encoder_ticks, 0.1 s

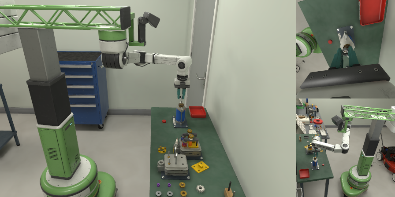R joints -86 76 91 105 -76 -93 64, 695 226 191, 0 0 -100, 99 14 0, 21. Torso joints 557. Base. Camera 694 -1088 807, -15 89 -44, 99 16 0
1069,2912,3078,3240,1181,988,2773,21,557,0,0,2048

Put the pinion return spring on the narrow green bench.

1007,2906,3090,3227,1189,1000,2845,0,557,0,0,2048
